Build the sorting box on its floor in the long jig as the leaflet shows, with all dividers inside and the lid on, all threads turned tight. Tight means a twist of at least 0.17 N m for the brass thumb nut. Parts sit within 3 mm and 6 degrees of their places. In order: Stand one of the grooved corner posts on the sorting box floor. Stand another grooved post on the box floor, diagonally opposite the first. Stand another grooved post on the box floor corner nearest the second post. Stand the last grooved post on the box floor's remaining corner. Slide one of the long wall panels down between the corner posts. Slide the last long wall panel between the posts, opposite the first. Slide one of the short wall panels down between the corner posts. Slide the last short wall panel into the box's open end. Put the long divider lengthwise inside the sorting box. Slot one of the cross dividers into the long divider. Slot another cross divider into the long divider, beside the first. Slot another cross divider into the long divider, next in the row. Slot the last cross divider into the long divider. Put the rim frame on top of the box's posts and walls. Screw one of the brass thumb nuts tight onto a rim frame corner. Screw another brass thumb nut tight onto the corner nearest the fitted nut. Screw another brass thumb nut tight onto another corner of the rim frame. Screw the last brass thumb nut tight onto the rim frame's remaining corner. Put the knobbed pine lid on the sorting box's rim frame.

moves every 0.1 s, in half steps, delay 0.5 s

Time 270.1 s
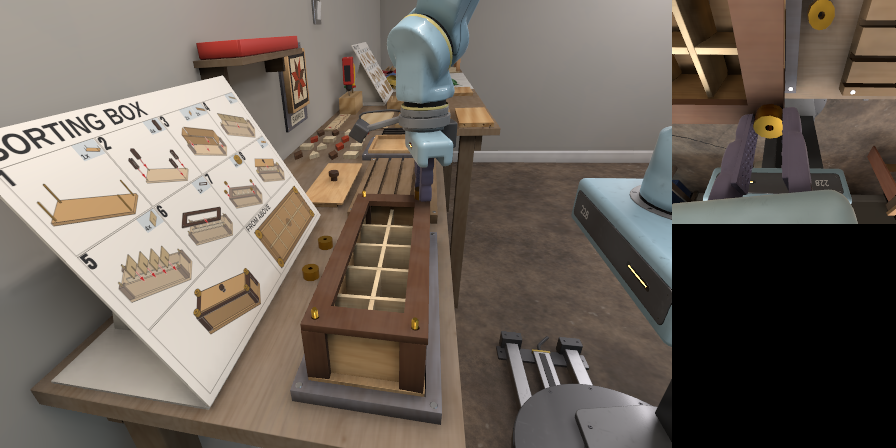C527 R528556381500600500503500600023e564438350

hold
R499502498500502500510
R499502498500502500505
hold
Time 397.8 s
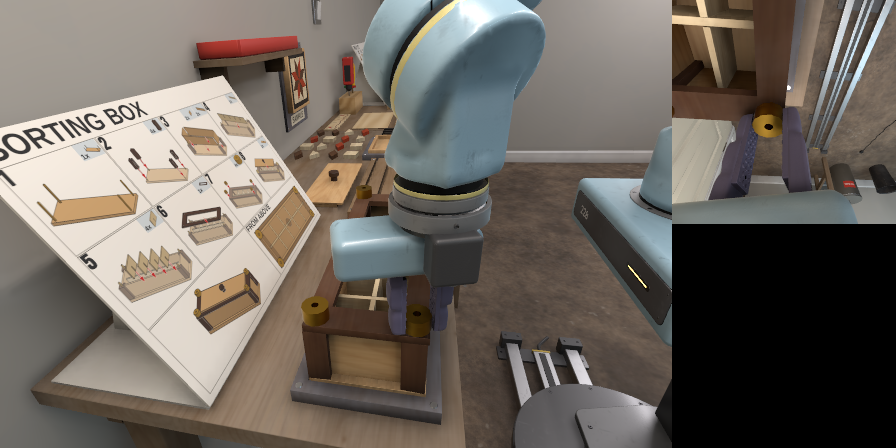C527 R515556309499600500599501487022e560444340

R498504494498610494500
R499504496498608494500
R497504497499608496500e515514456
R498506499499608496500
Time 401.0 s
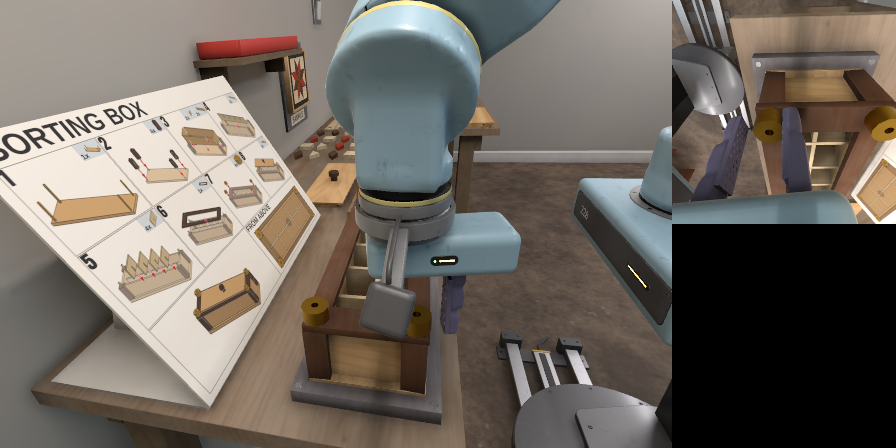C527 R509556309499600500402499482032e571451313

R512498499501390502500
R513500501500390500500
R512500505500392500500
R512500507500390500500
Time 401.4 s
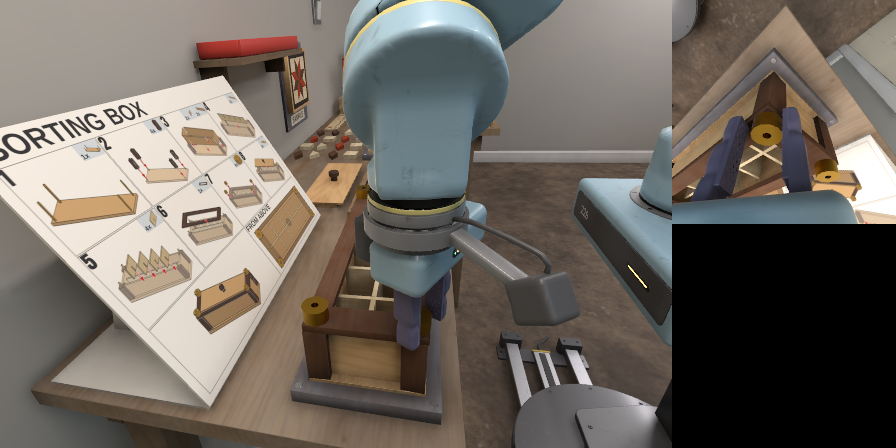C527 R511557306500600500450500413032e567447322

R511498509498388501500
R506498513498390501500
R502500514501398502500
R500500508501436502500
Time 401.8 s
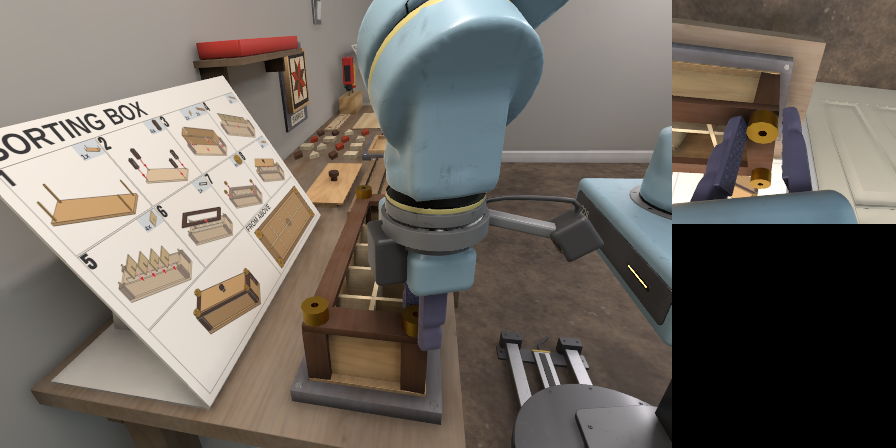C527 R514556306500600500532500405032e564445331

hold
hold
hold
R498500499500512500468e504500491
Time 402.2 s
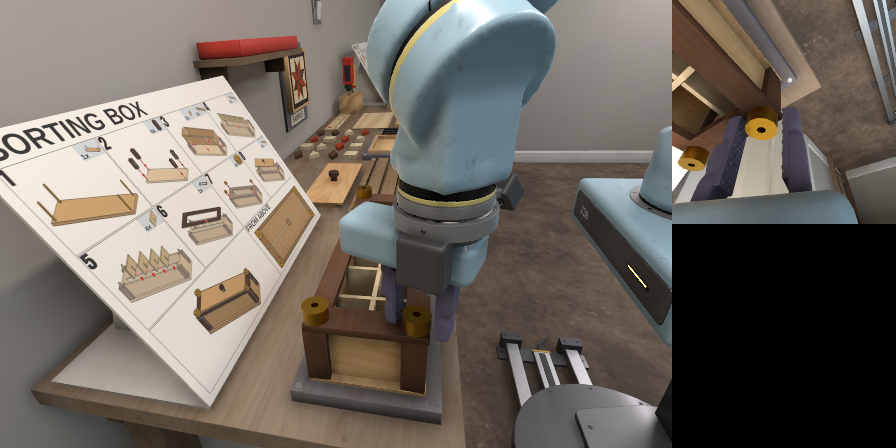C527 R516556309500600500592500461032e560444340

R495500497500528500500
R496500495499560498500
R498500492499592498500
R497500490499606498500
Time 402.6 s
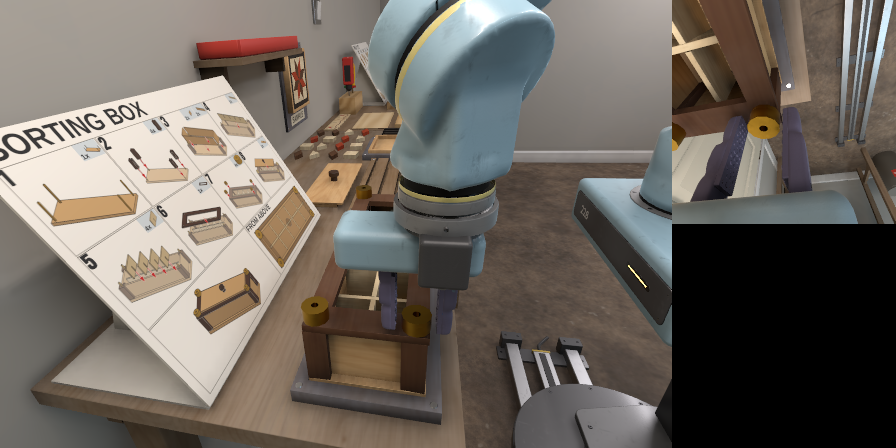C527 R516556309500600500598500479032e560444341

R496500493501610498500
R496502493501612498500
R496502495499610498500e519510455
R495502497499610498500
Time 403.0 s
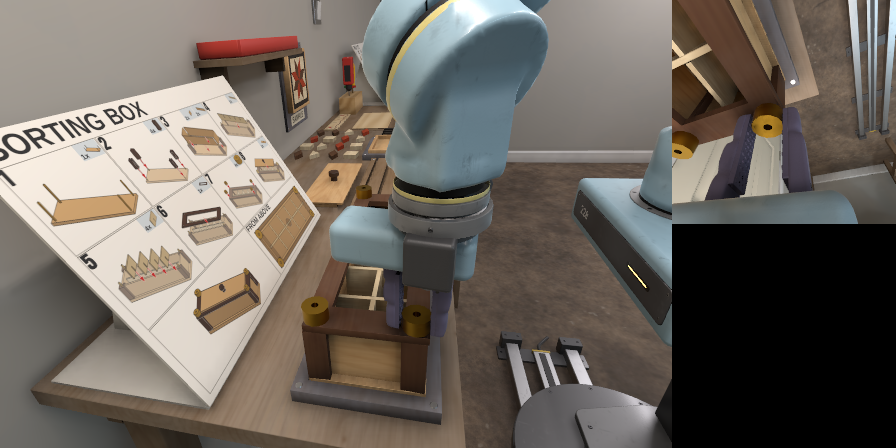C527 R515556308500600500585500448024e562444336

R495502497499610496500
R496502499499610496500
R496502501499610498500
R497504503499610498500
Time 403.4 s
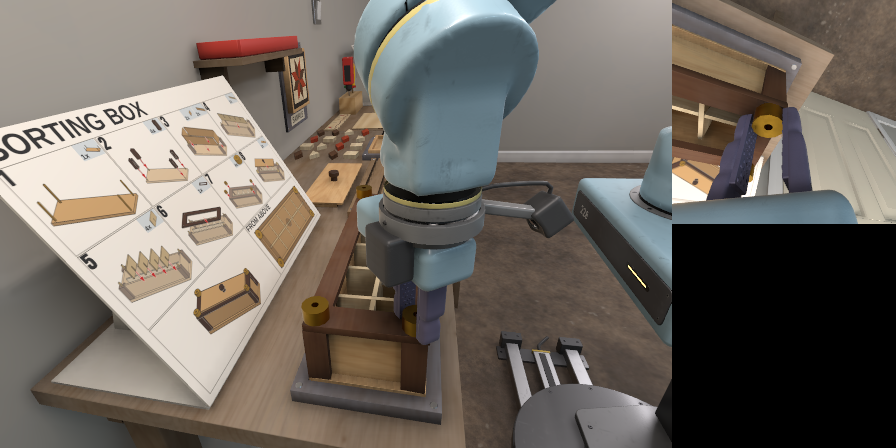C527 R512556307499600500519500402023e566446327

R497504505499608498500
R500504506499610498500
R502504506499610498500
R504504507501610498500e518526451
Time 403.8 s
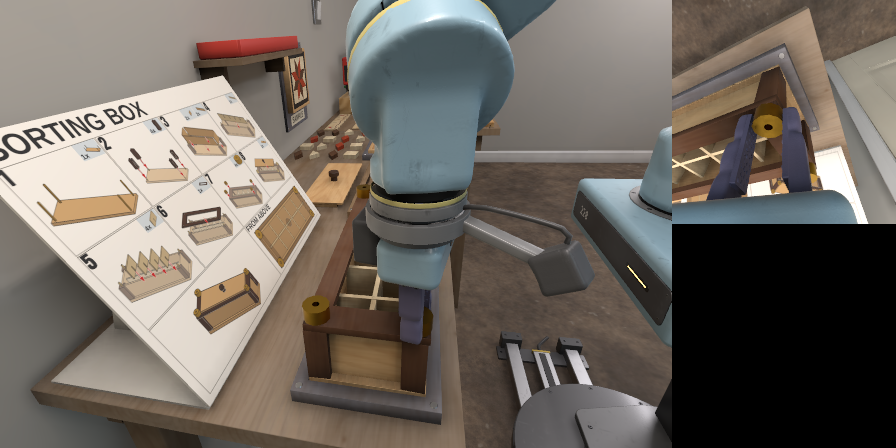C527 R510556308500600500440500420022e569448319

R508506506501610496500e520528451
R510506506499610496500e519530455
R512506505499602496500
R509506502499564498500
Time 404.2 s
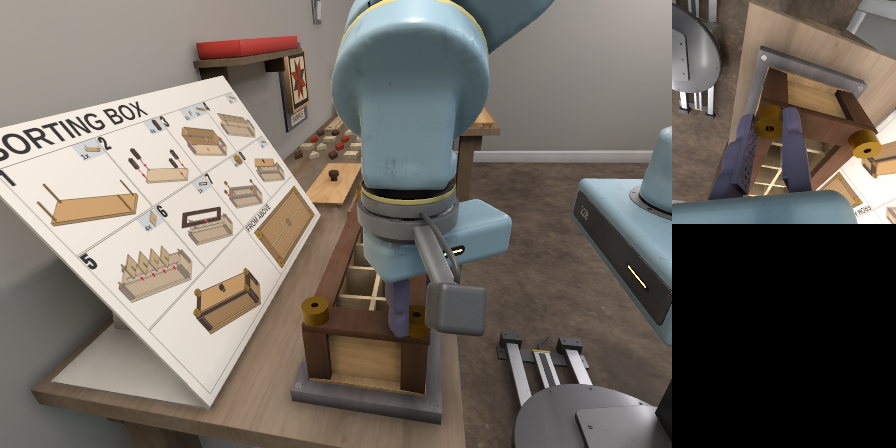C527 R509556310499600500401499490022e572452311

hold
R505506496
hold
R505506496499500498510
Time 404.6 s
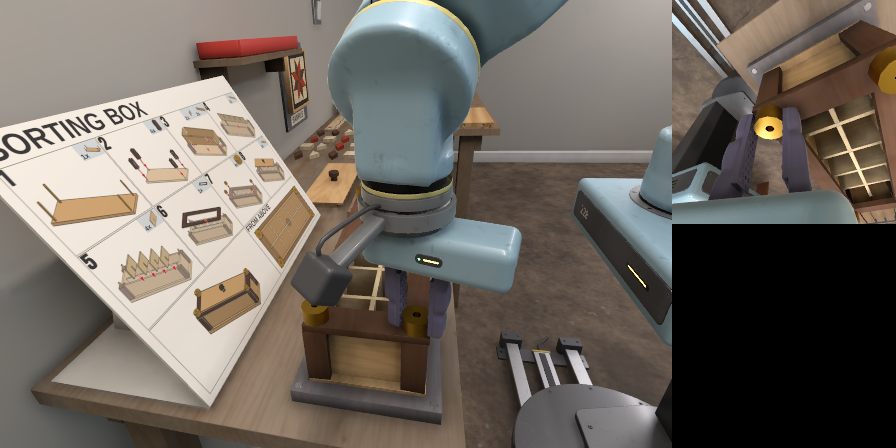C527 R510556312499600500425499566022e576458302

R504506499
R502506499499492498500
R499504496499454498500
R493502490499410498500
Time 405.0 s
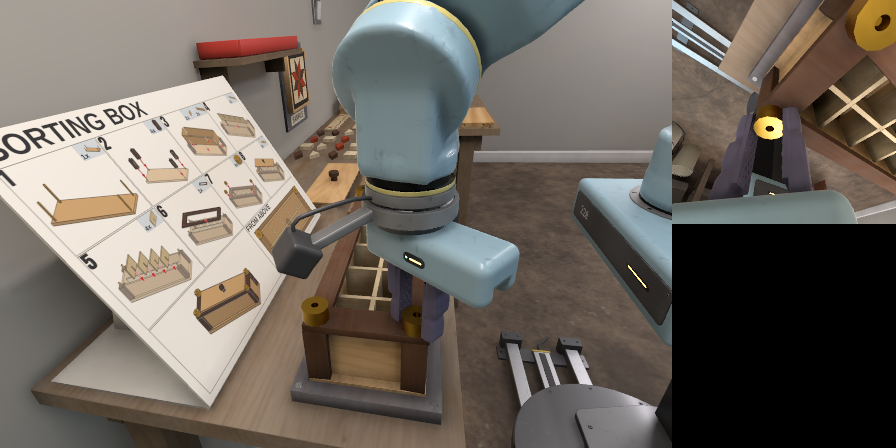C527 R510556313499600500438499579022e577458301

R494500485498392501500
R495500483498388501500
R500500485500388500500
R502500485500388500500
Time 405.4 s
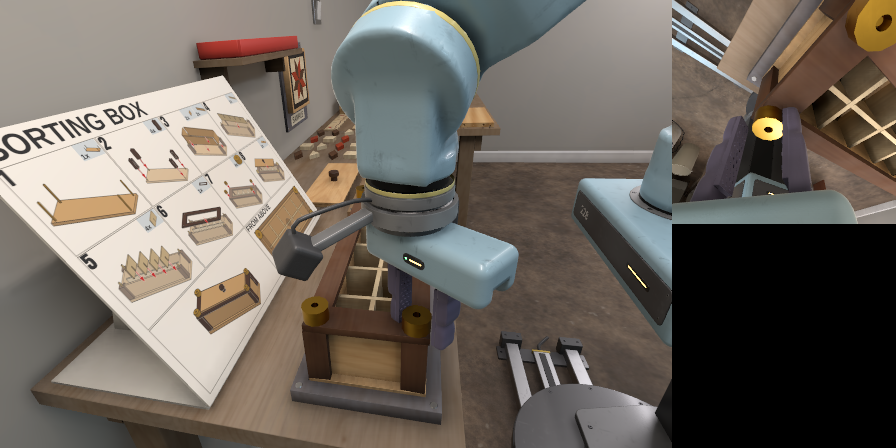C527 R510556313499600500433499574032e576457302

R504498486498388501500
R507498488498390501500
R510498491499390502500
R512500490499390502500
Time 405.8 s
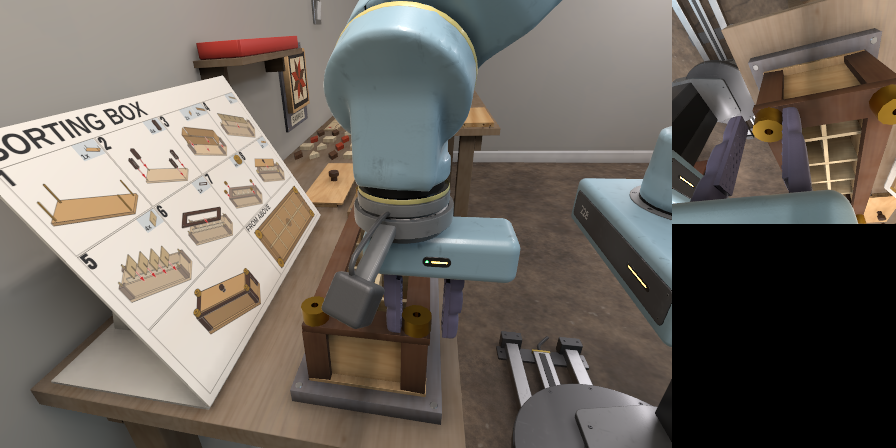C527 R509556310500600500400500503032e571452311

R513500494500390500500
R512500499500390500500
R513500503501388502500
R514498504501390502500
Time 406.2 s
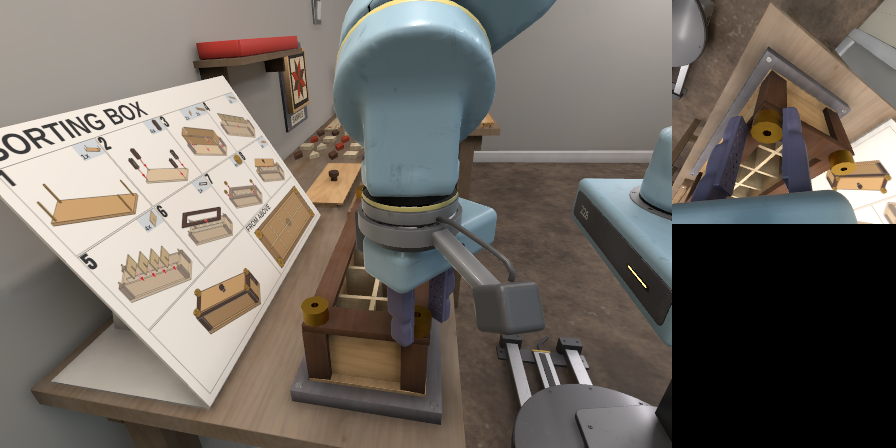C527 R510556307500600500433500426032e568448320

R512498507500392500500
R511500509500390500500
R506500513498388501500
R501498512498398501500
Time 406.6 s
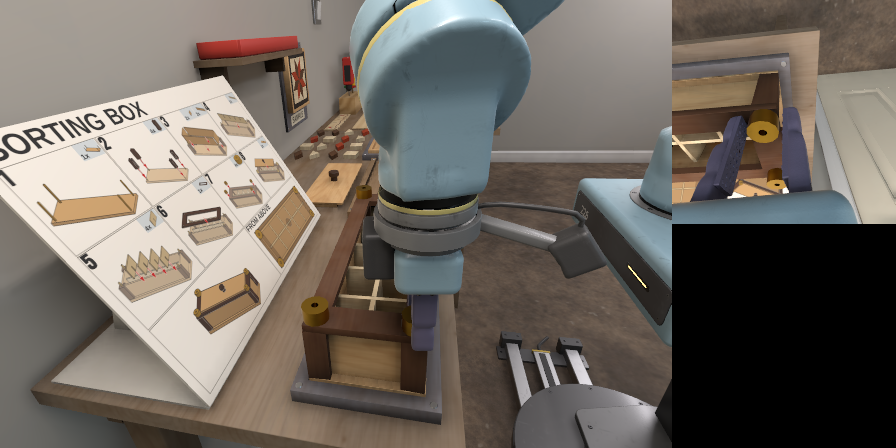C527 R513557306500600500512500401032e565446329

R498500509500436500500
R499500502
R500500500
hold
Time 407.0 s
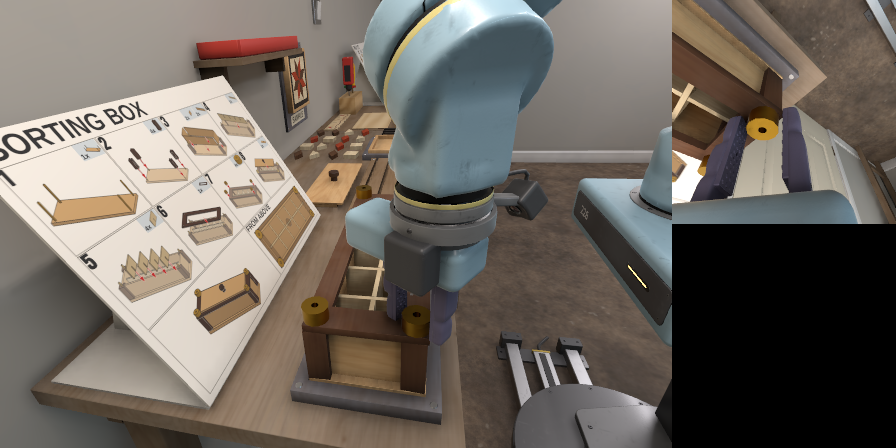C527 R516556308500600500582500443032e561444338

R500500500500502500468
R499500498500512500500
R499500498500528500500e508498483
R500502494500562500500
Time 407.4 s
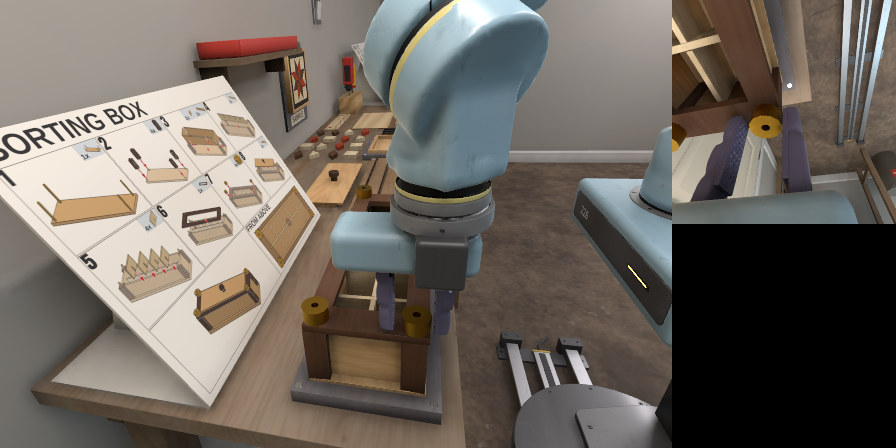C527 R516556309500600500598500479032e560444341

R499502490500596500500
R497502490499612498500
R495502491499616498500
R493502491499616498500
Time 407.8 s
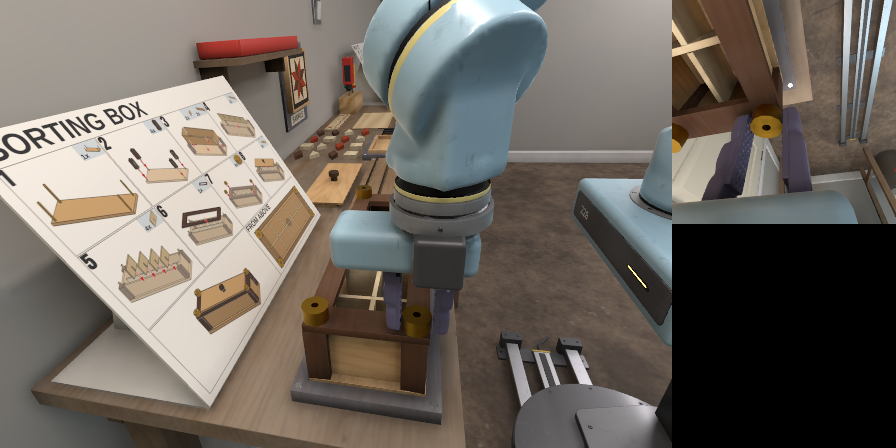C527 R515556309500600500596500472024e560444340

R494502493499616498500
R495502495499614496500
R495504497499614496500
R496504499499614496500e516518454
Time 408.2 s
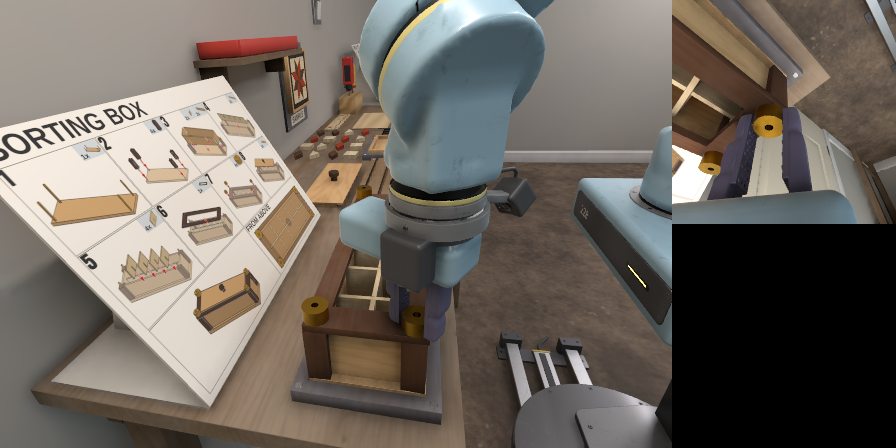C527 R514556308499600500555500416022e564445331

R496504501499616496500
R497504503499618498500
R498506507499620498500
R499506513499620498500
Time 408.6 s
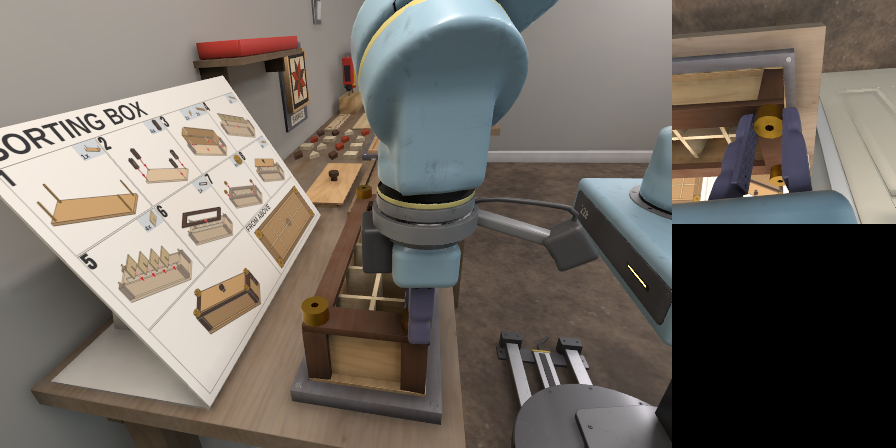C527 R511556308499600500471500404022e567447323

R502506516499618498500
R506506515501616496500
R511506516501618496500
R515506517501600496500
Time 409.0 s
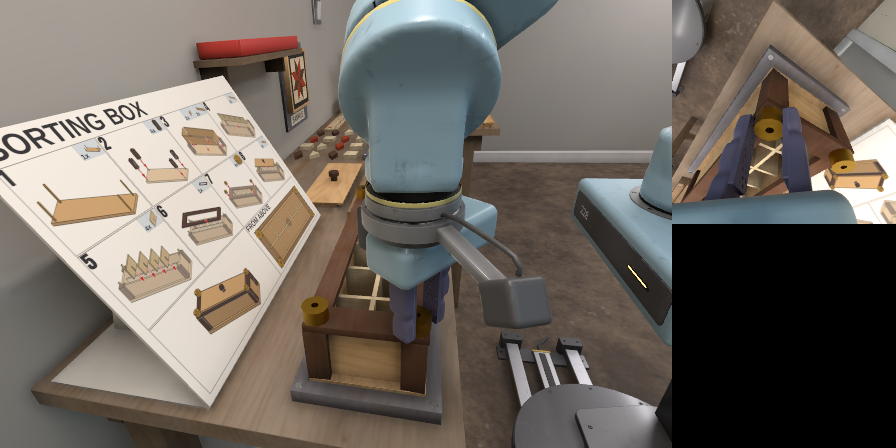C527 R510556308499600500409499459024e571451313

R519508517503576495500
R518508520502542493500
hold
R516508527505504495500
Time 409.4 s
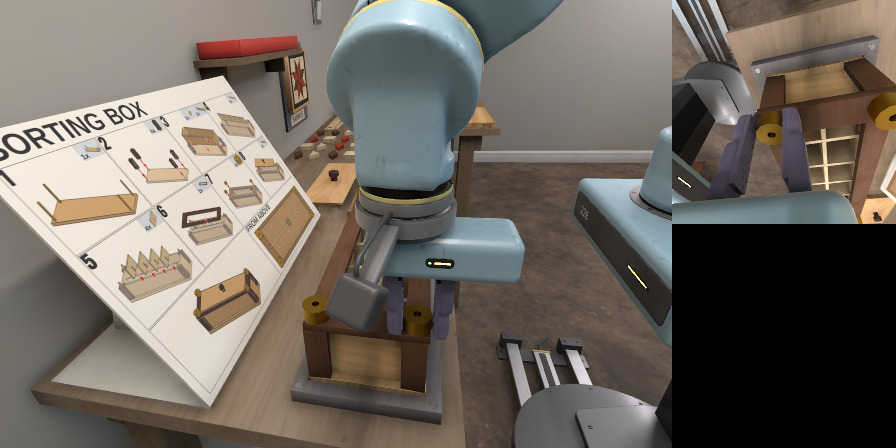C527 R508556310499600499410499543022e575455305

hold
hold
R512506522
R509506516
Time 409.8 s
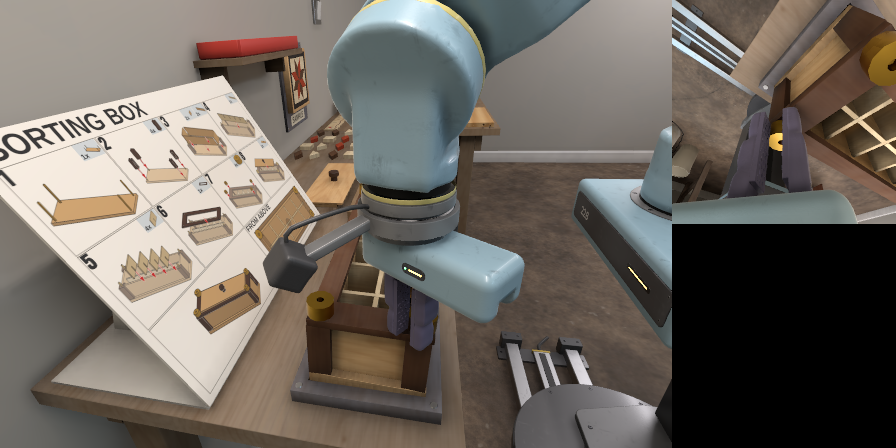C527 R509556308497600497438500578004e577458301

R503506512
R500504506
R493504504
R490504503
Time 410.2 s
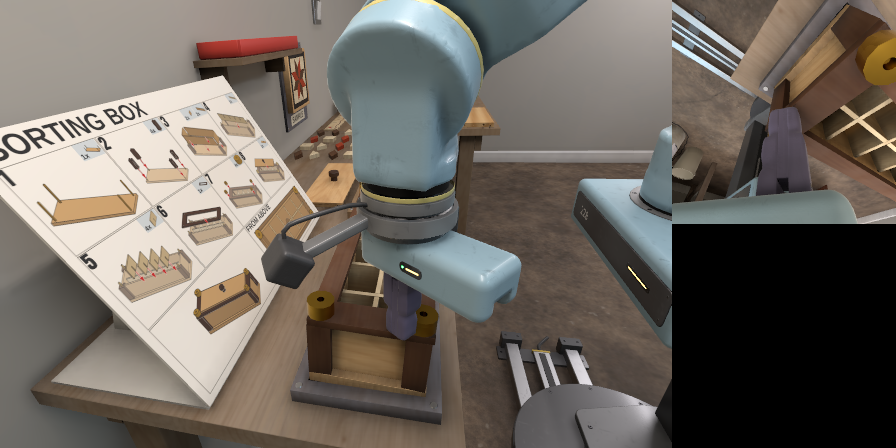C527 R509556309497600498438500579000e577458301

R492502500
R494500500
hold
hold
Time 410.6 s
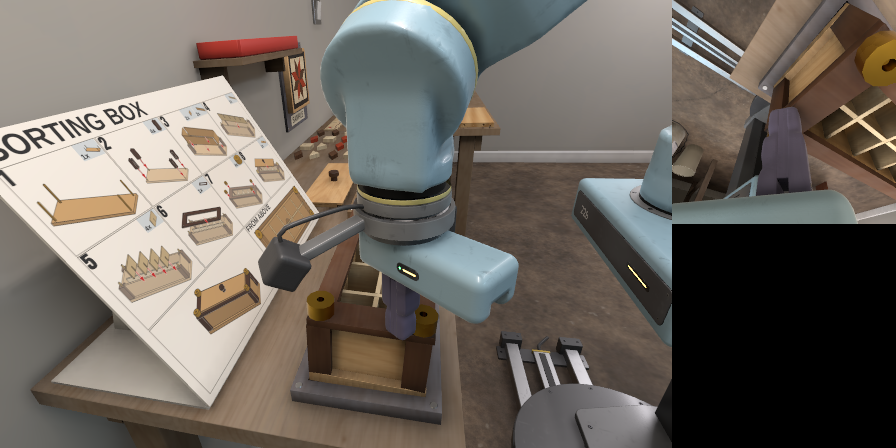C527 R508556309499600499438500579000e575460300

R500500500500500500532
hold
hold
hold
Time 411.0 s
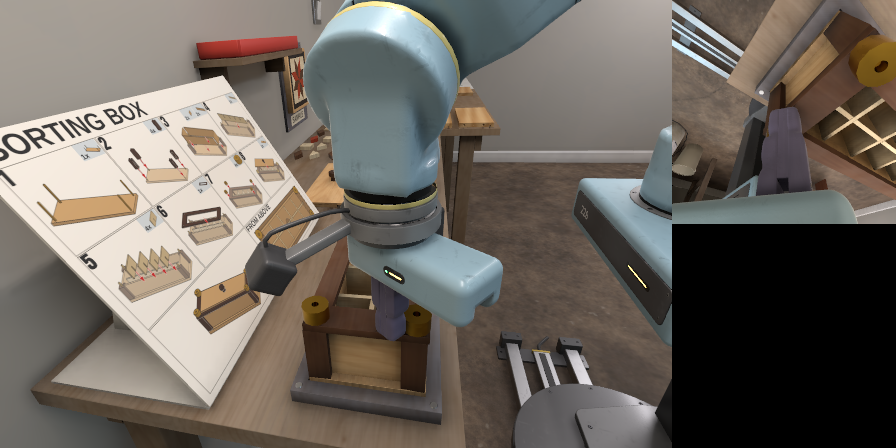C527 R506556309500600500438500579000e574461300

hold
hold
hold
hold
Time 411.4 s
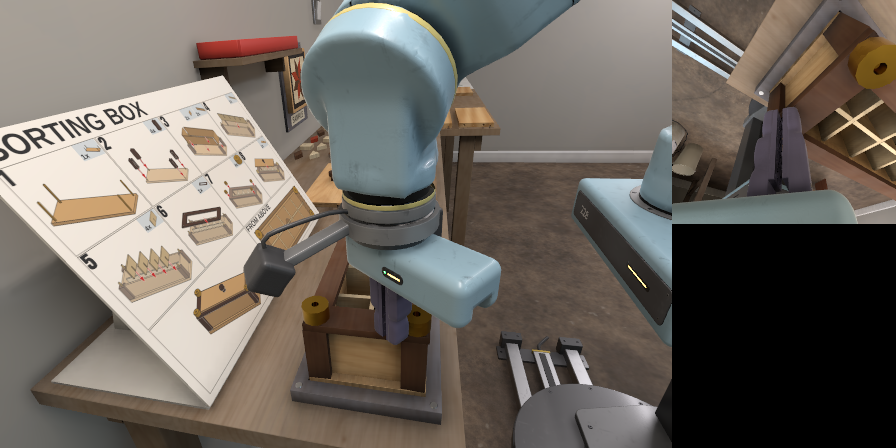C527 R506556309500600500438500579014e574461300

R500496506
R501494512
R509496516
R515500517
R518500514
R515500508
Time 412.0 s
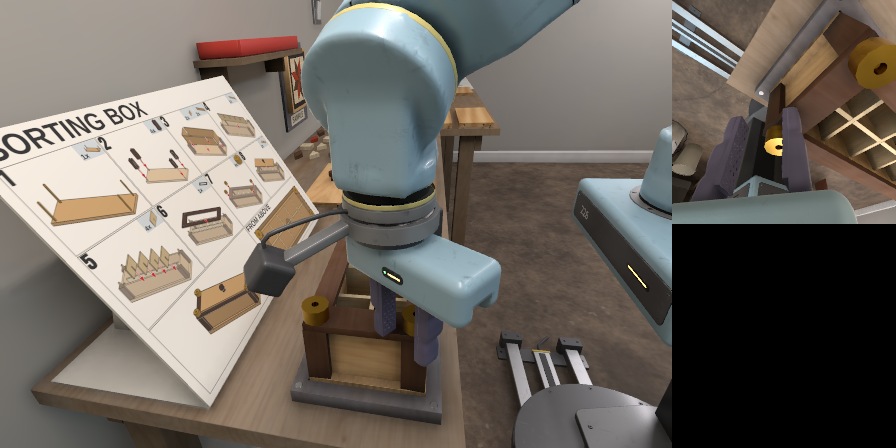C527 R506556309500600500438500579032e574461300

R511500503
R506500498
hold
hold
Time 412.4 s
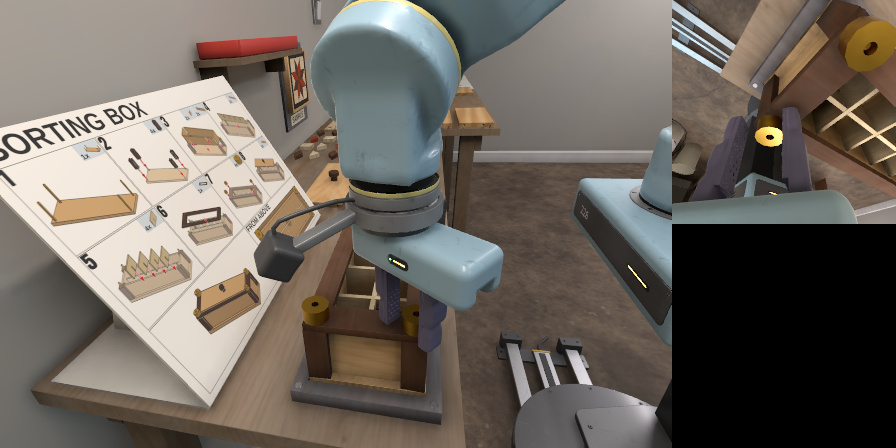C527 R508555313500600500438500579032e575458302

R499500498500500500468
R499502498
hold
hold
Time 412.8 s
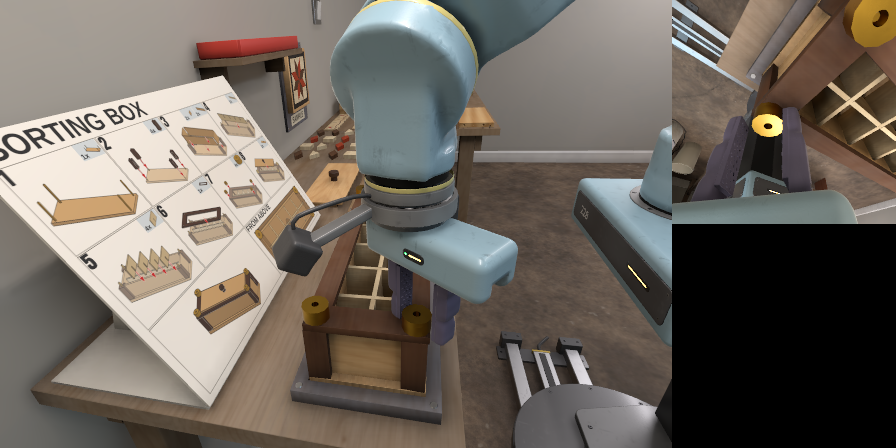C527 R510555313500600500438500579032e576458302

hold
hold
hold
hold
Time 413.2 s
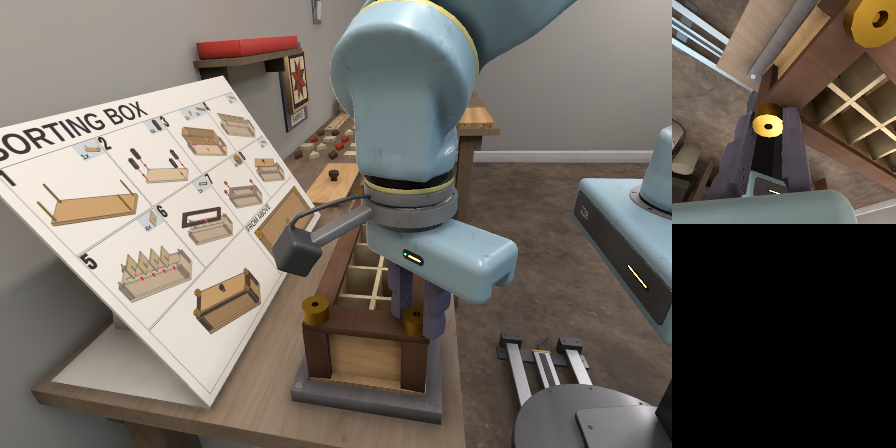C527 R510555313500600501438499579023e576458301

R502502499499528498500
R504502501499554498500
R505502503499540498500
R502502501500518500500
hold
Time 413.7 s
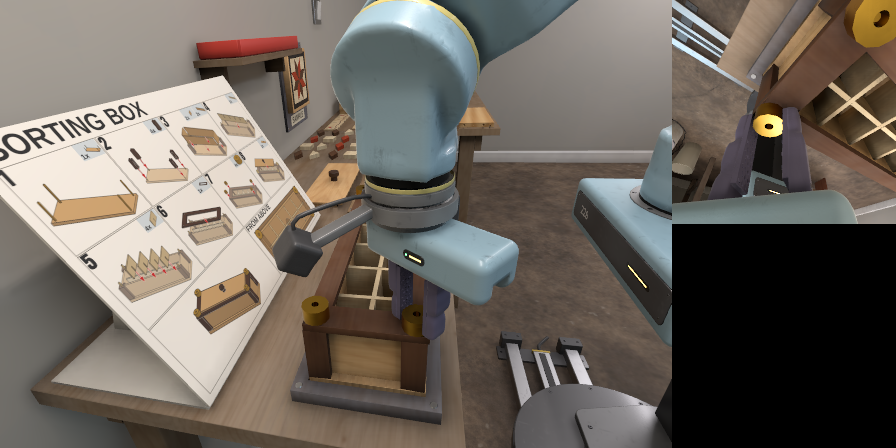C527 R510555313500600501438499579022e576458301

hold
R502502499499504498510
R502502499499504498506
hold
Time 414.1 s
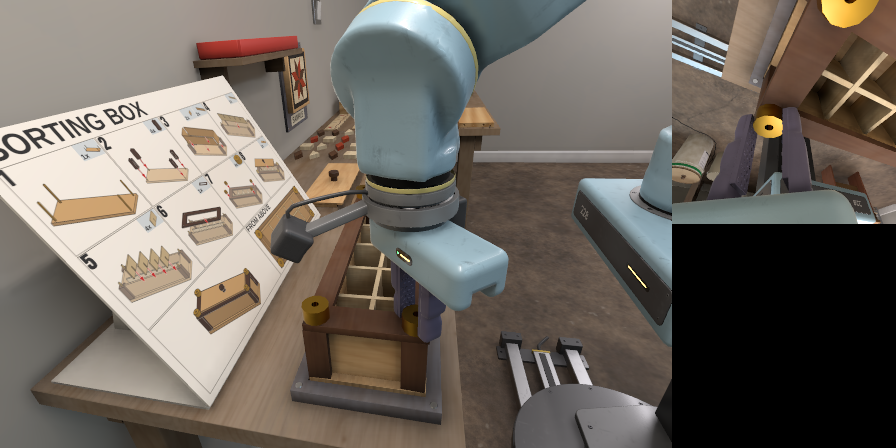C527 R511555313500600500459500591023e578460299

R500500500500502500500
R499490502
R498470507
R495456526500496500500
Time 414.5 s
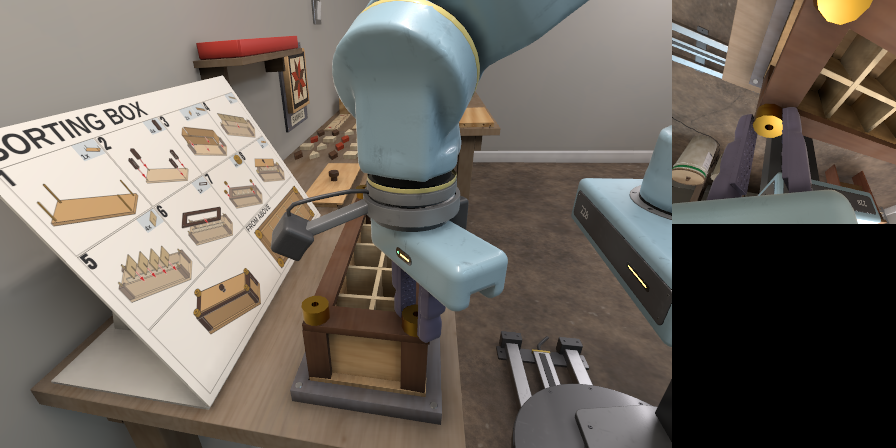C527 R511555314500600500460500592030e577460299

R490454555500490500500
R485464581500486500500
R484482598500482500500
R484498606500480500500
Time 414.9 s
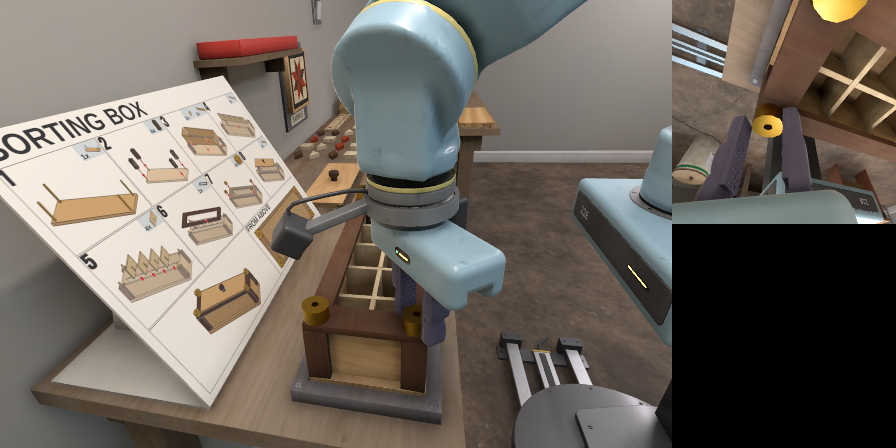C527 R511554314500600500461500592029e578458300

R483502609501478502500
R483498609501478502500
R484498608500480500500
R483500609500480500500
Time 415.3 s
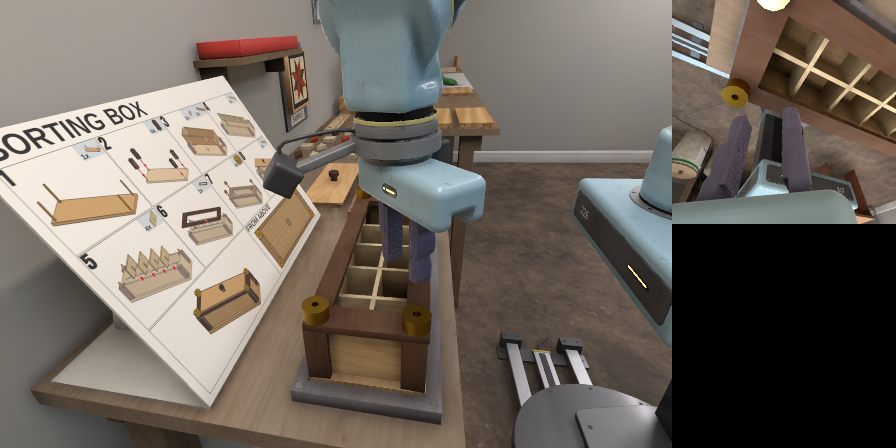C527 R508545327500600500453500588029e574451310

R483500609500480500500
R483500609500480500500
R483500609501478502500
R483500609501478502500
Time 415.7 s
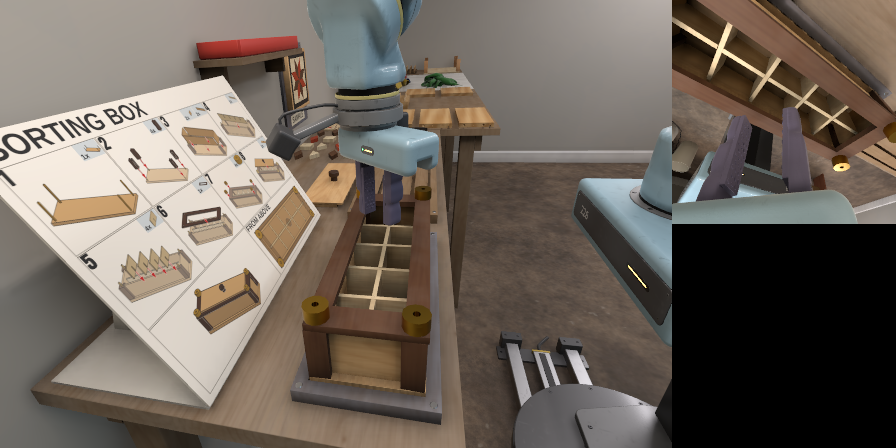C527 R505545352500600500439500579029e565448324

R483500609500480500500
R484500608500480500500
R484498608501480502500
R483498609501480502500
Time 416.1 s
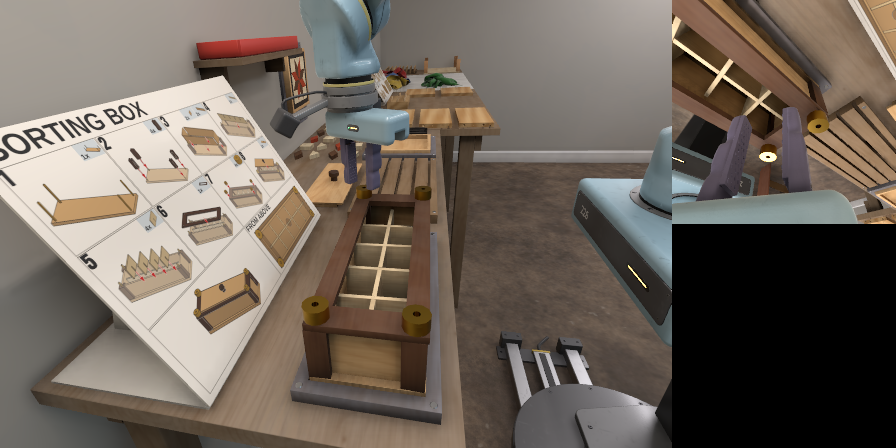C527 R501545376500600500427500569029e556448341

R483500609500480500500
R483502611500480500500
R484500608501478502500
R484500608502478501500
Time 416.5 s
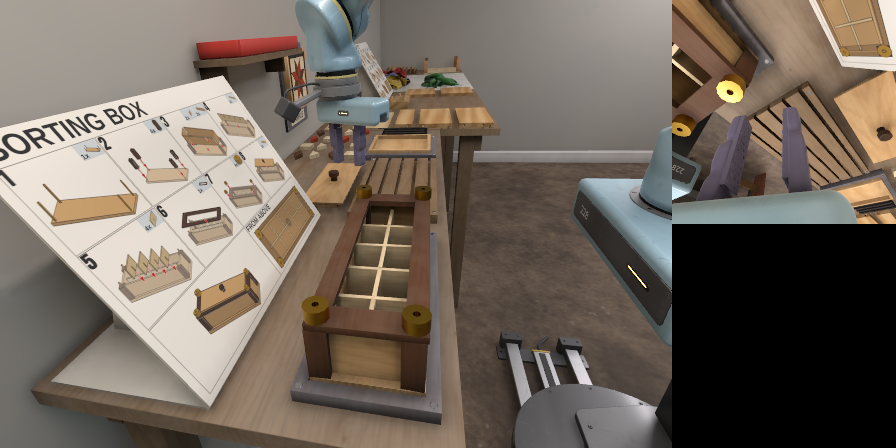C527 R498545400500600500417500556029e550450358

R483498609502480501500
R483510604501480502500
R486528599500482500500
R489556574500486500500
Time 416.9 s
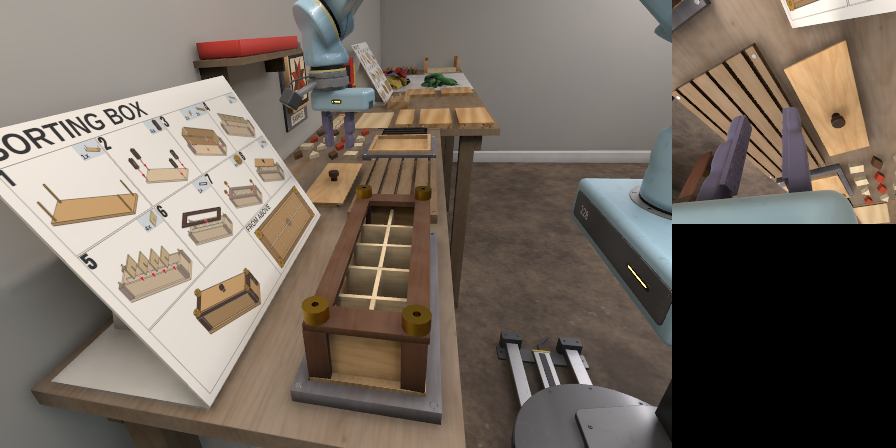C527 R494545424500600500409500542029e545455376

R493584535
R498588507
R499568498
R501540498
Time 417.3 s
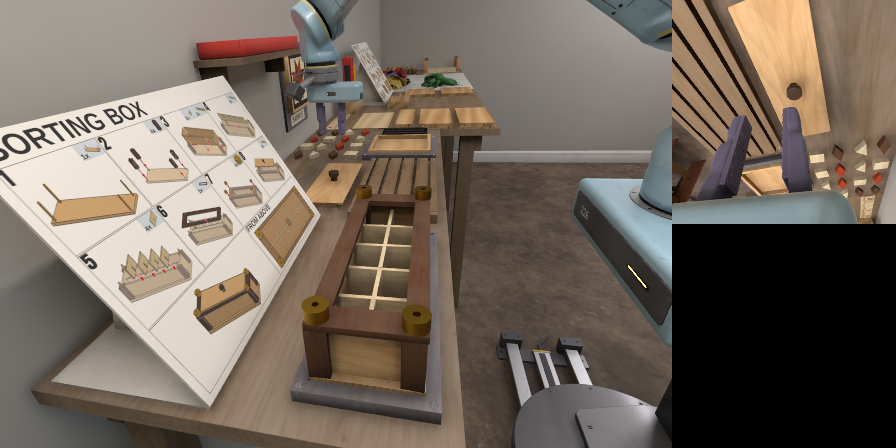C527 R491547447500600501404500527029e541465394

hold
hold
hold
R498500501
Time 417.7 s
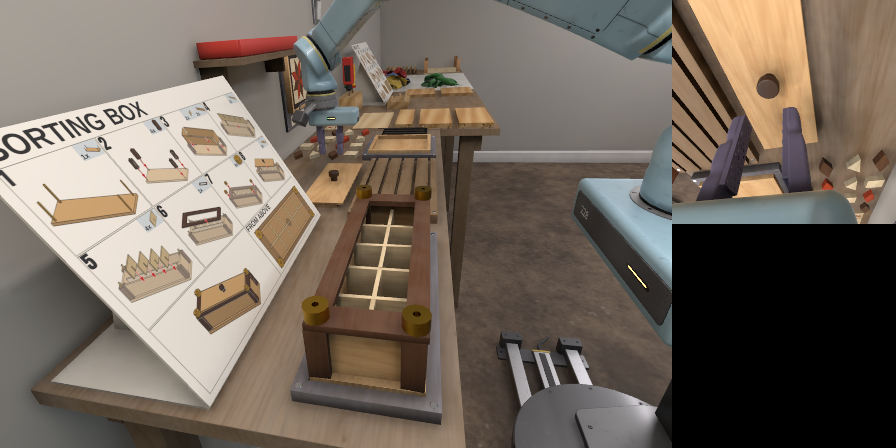C527 R490564454500600500403500522029e537476400

hold
hold
R502510499
R503522497
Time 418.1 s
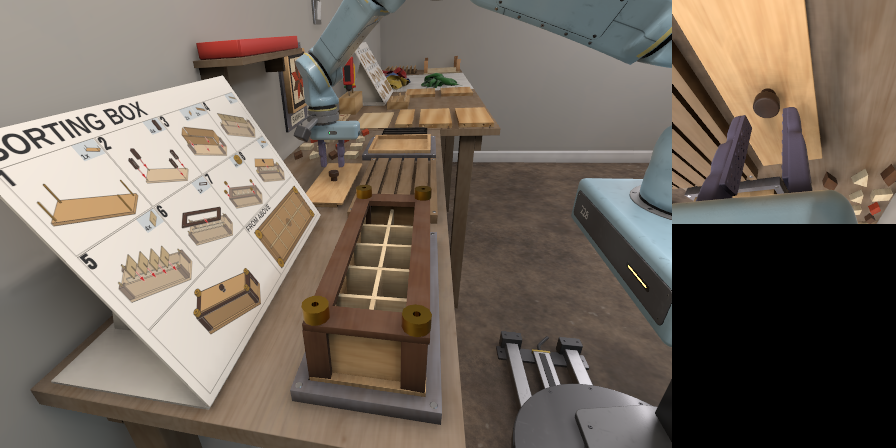C527 R490567454500600501403500523029e537477400

R501524498502500499500
R501522498
R502520499e493514496
R502516499
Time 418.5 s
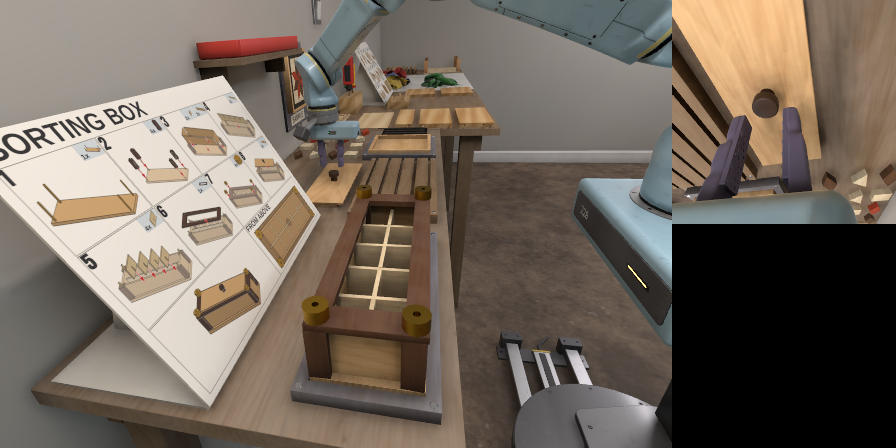C527 R490567454500600501403499523029e537477400

R502508499
hold
hold
hold
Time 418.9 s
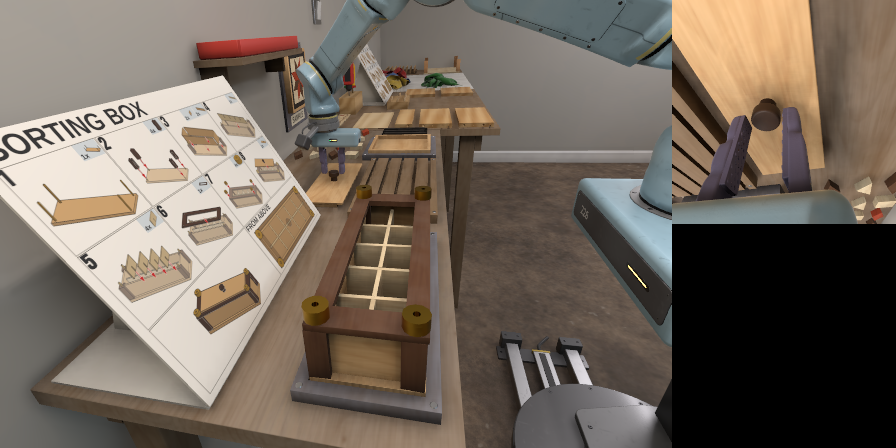C527 R490572454500600502403500523029e535480400

R500500500499500498471
hold
hold
hold
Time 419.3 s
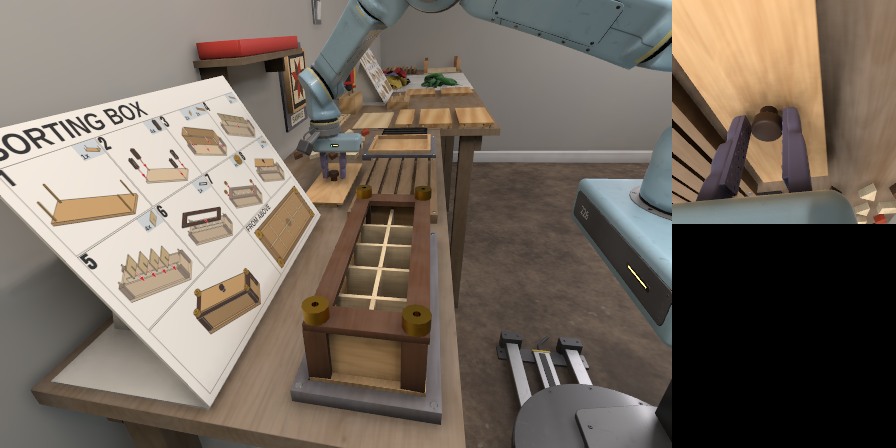C527 R490574454500600502403500523029e535480399

hold
hold
R498486501
R500458500
R500428500
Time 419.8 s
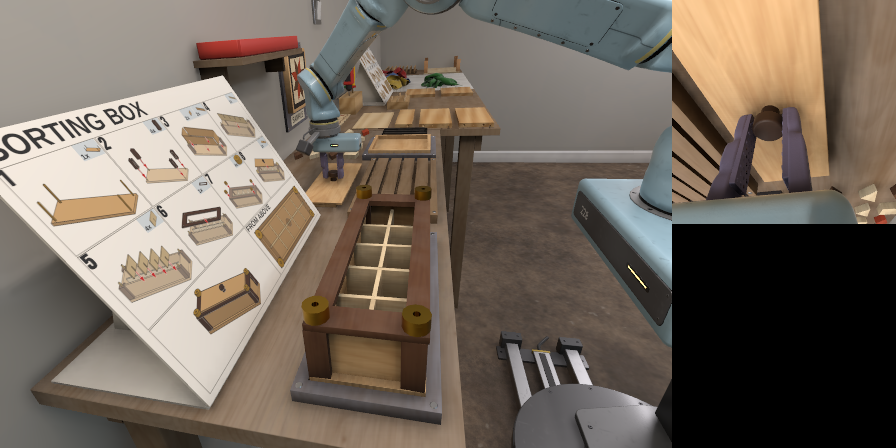C527 R491574454501600501403500523023e535481399

R500404500
R502402485
R507412459
R511442428500498500500
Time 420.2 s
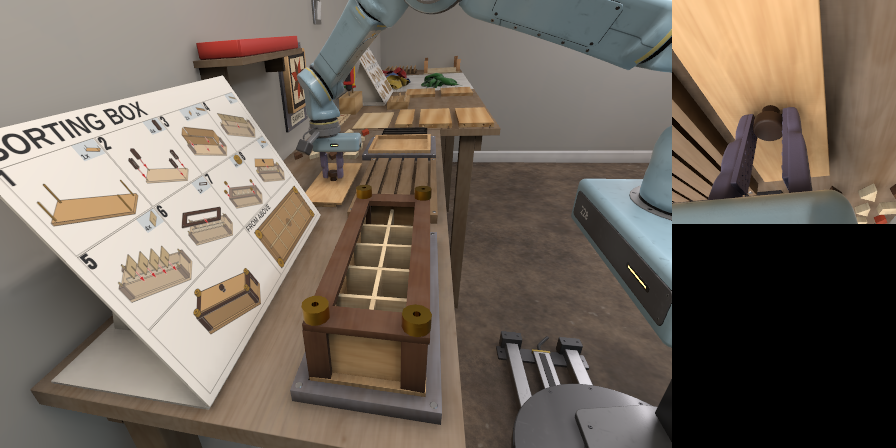C527 R490572454501600501403500523022e536478399

R513474405
R516494394500500500500
R517500389
R517500391
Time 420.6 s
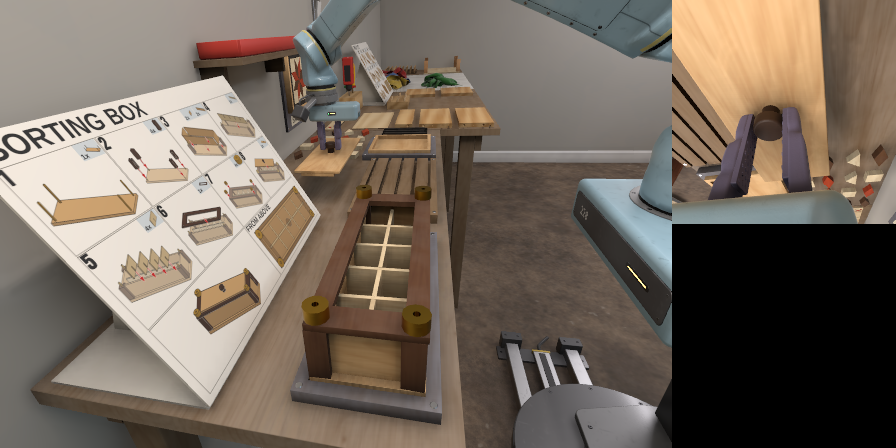C527 R491552451500600501403500523022e541466393

R516500394
R516500392
R517498389e523476427
R517498389e525480427
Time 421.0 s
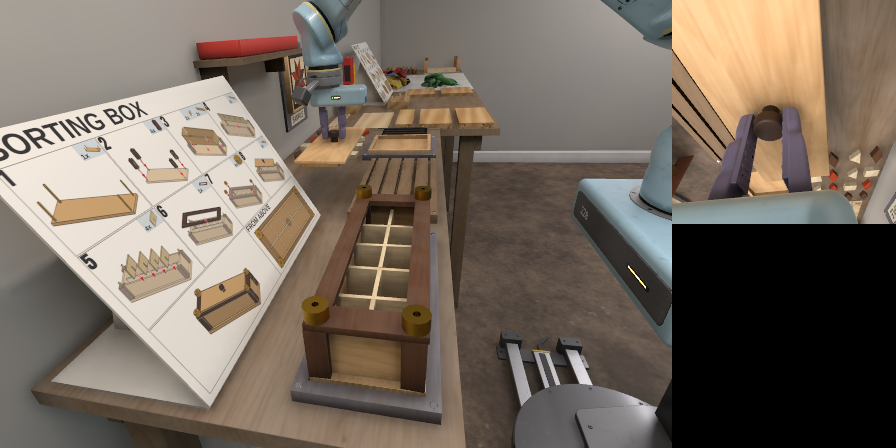C527 R494547430500600502403499522022e545455377

R516500394
R516500394
R518498393
R517498391
